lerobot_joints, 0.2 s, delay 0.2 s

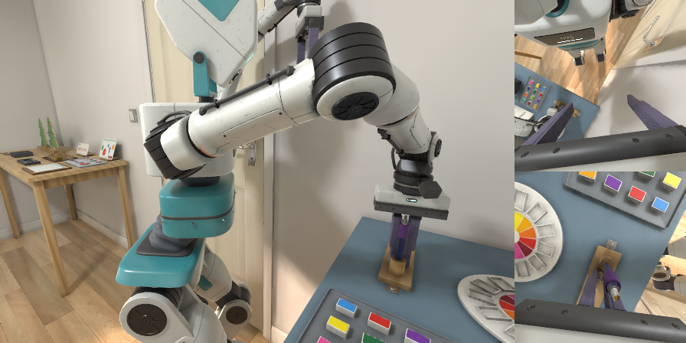R joints 117 32 -132 87 -64 67 156, 521 -227 30, 0 0 -100, -90 43 0, 15. L joints 161 8 -125 58 -22 115 -137, 361 92 463, 0 0 -100, 0 100 0, 128. Torso joints 284. Base. Camera 179 -683 360, 4 97 -25, 100 -4 0
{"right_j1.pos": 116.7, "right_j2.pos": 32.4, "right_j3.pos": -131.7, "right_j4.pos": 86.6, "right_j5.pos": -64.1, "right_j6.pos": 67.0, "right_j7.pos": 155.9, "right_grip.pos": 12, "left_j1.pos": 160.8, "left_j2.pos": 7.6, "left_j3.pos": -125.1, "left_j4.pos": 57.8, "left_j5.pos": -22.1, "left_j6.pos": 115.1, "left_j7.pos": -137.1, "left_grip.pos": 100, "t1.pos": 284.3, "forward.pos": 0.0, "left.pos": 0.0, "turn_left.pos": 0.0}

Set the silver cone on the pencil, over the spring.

{"right_j1.pos": 120.3, "right_j2.pos": 32.8, "right_j3.pos": -130.0, "right_j4.pos": 86.1, "right_j5.pos": -62.0, "right_j6.pos": 71.6, "right_j7.pos": 155.0, "right_grip.pos": 0, "left_j1.pos": 160.8, "left_j2.pos": 7.6, "left_j3.pos": -125.1, "left_j4.pos": 57.8, "left_j5.pos": -22.1, "left_j6.pos": 115.1, "left_j7.pos": -137.1, "left_grip.pos": 100, "t1.pos": 284.3, "forward.pos": 0.0, "left.pos": 0.0, "turn_left.pos": 0.0}
